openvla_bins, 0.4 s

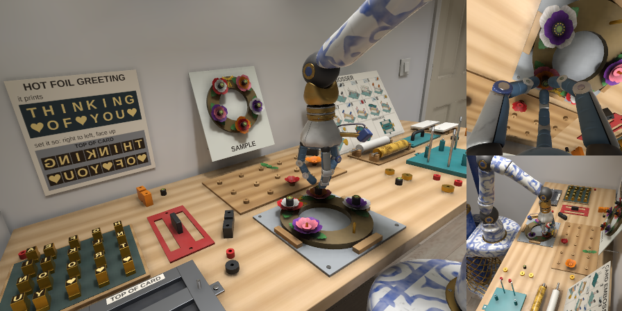R 207 58 624, 10 94 32, -88 24 -41, 17, tips 0 -18 145, 14 8 146, -14 8 146. Base. Camera 344, -9 -94 -32

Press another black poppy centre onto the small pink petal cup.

187 116 143 134 190 150 38 128 128 129 129 128 128 127 128 128 128 128 128
